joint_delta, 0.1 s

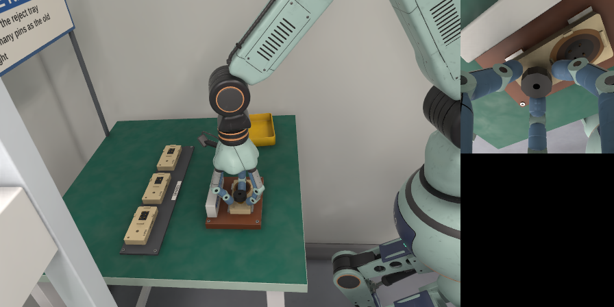R joints -9 13 113 -2 43 163, 409 70 849, 0 1 -100, -88 -47 -1, 33, tips 0 -24 147, 21 12 146, -21 13 146. Torso joints 156. Base. Camera 309 647 1376, 15 -80 -58, -99 -11 -10

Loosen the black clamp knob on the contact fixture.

R500500500499499561499t500500500i500500500m499500500
